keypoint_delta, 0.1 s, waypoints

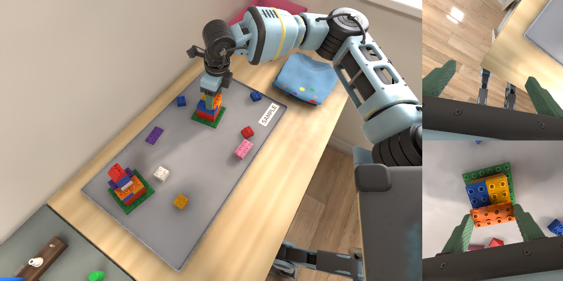R 32 554 483, 0 100 1, 40 -1 91, 63. L -25 407 -103, 0 100 0, 24 0 97, 110. Base. Camera 1431, 4 86 51, 100 -4 0

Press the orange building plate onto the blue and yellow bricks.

R500508500503500510496500490 L500500501 B500500500
